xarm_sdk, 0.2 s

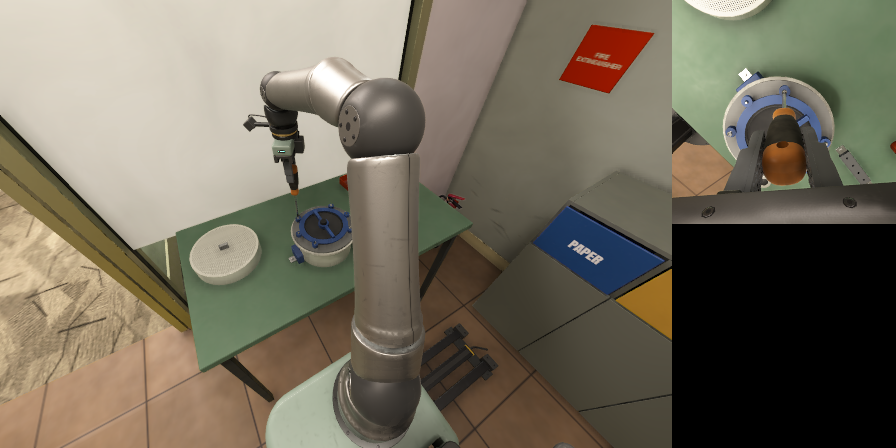R 578 -77 302, 0 0 -100, 84 -55 0, 31. Base. Camera 2 110 723, 59 -34 -73, -50 -86 0
arm.set_servo_cartesian([577.7, -76.9, 301.6, 179.9, 0.0, 57.0])
arm.set_gripper_position(239)
base.move(0.0, 0.0, 0.0)

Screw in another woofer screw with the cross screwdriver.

arm.set_servo_cartesian([578.6, -77.4, 300.6, 179.9, 0.0, 86.5])
arm.set_gripper_position(166)
base.move(0.0, -0.1, 0.0)
